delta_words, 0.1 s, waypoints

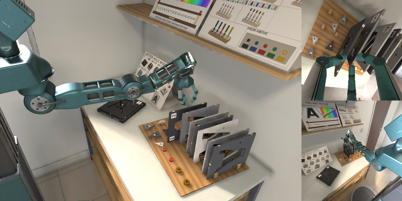R 189 605 917, 26 96 -5, 40 -16 -90, 30, tips 0 -24 152, 20 11 153, -20 12 152. Base. Camera 1713, 0 55 83, 100 -1 0

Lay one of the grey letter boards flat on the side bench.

R right 1 down 35 away 1 tipaway 0 open 1t500500500i500500500m500500500 B500500500
